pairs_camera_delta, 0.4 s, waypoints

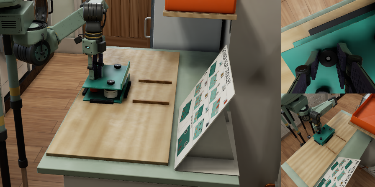R -179 -77 1823, -2 91 42, 48 -36 80, 27. Base. Camera 796, 2 -91 -42

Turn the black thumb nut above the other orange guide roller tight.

position x=+1 y=+0 z=+0 rotation rx=-0.4 ry=+29.9 rz=+13.5 grip=+15 | base forward=+0 left=+0 turn_left=+0.0
